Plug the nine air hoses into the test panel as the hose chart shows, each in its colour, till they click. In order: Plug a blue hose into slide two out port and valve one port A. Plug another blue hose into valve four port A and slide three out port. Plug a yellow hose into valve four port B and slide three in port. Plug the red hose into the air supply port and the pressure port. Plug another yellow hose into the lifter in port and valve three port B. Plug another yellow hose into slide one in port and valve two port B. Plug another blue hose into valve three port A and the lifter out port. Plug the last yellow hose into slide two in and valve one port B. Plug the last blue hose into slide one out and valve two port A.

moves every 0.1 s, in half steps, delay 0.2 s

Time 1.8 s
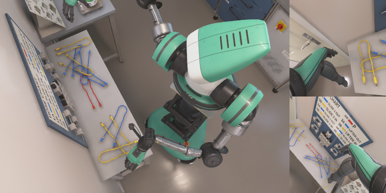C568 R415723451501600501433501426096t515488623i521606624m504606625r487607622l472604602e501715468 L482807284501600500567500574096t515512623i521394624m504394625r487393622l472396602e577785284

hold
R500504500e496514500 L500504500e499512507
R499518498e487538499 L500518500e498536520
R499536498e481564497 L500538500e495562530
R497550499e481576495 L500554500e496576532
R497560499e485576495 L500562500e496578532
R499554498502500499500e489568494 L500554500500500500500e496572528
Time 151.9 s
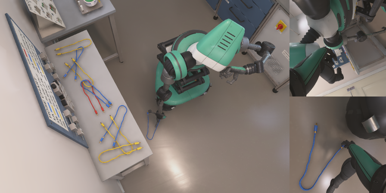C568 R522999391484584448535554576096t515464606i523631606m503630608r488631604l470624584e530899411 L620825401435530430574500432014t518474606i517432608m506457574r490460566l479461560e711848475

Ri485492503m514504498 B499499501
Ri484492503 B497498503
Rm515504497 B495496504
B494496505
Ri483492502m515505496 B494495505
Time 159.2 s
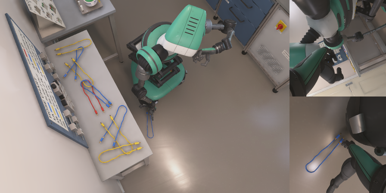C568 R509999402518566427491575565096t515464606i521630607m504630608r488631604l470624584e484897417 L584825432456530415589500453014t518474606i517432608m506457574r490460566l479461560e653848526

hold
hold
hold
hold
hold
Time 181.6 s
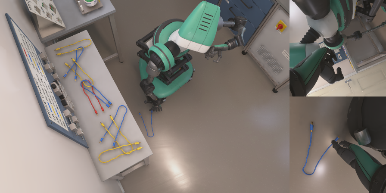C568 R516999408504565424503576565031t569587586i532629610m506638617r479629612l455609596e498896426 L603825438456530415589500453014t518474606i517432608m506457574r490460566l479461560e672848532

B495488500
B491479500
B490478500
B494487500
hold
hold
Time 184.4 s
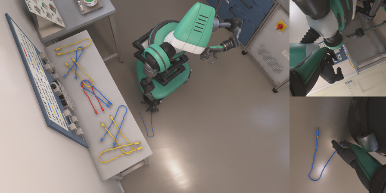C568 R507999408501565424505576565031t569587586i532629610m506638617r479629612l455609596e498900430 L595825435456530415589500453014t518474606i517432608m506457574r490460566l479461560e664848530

hold
R500500500
R501498497
hold
Rm500502499
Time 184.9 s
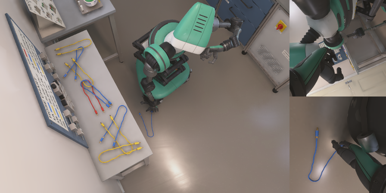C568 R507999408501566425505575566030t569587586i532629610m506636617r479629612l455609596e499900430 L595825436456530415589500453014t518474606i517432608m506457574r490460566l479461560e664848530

hold
Rm500501499
hold
R500502500
R500504500m499501499
R500508500
hold
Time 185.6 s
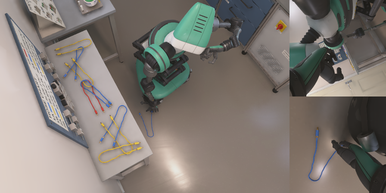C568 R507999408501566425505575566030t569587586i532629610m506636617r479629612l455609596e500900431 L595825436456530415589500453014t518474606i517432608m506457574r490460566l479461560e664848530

R501504493m499507496
hold
Rm500513493
R500500500500500500500i499497502m499513493r501497502l501498502e498500501 L498500496
R500500500m499515492e496500502
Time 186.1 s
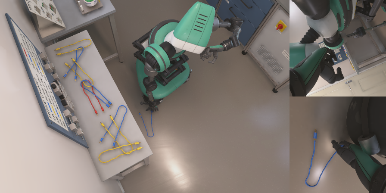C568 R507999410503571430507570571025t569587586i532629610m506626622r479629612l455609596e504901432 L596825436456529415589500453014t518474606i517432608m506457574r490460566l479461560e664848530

Rm500518490e491500504
Ri500499501m501520488l500499501
Rm501522486
Rm502523485
R506494498486500503500m502525483 L498500496
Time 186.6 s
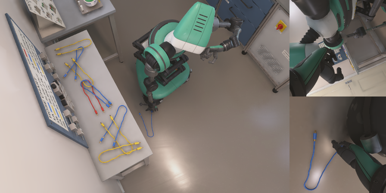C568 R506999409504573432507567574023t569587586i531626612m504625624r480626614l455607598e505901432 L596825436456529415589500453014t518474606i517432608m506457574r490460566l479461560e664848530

R508488492484500504500m502526482
R509482490483500505500m502526480
R510480494485500506500m502524480
R507480497489500505500m502515485
Rm500493506
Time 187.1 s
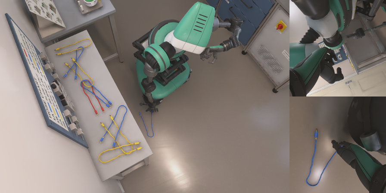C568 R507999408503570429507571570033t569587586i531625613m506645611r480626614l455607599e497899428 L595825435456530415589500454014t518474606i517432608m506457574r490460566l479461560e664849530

Rm499485512
R500500500498500501500m499486510
R498500501m499494503
hold
hold
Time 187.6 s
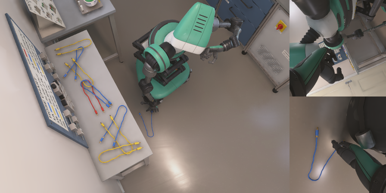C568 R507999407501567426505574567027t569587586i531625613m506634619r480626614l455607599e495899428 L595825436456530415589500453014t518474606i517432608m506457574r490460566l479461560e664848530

R498500501497500499500
R497500499
R496500500497500497500
R495498498495502493500e499500498
R494500500494502492500
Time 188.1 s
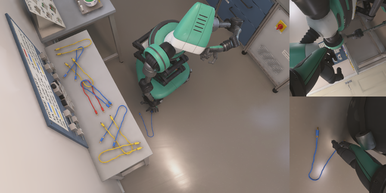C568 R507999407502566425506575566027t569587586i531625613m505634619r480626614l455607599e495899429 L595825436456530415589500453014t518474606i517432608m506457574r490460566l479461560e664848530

R495500498496500491500e502500495
R494502502498500490500e502500495
R494500500500498489500
R495502504502498490500e501500497
R495500504503500492500
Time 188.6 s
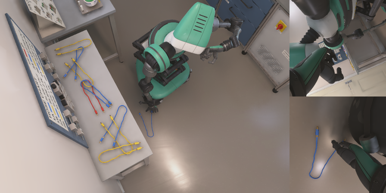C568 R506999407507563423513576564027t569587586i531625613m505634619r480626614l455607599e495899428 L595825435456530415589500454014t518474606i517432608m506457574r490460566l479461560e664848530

R499500503
hold
R501500502
hold
hold
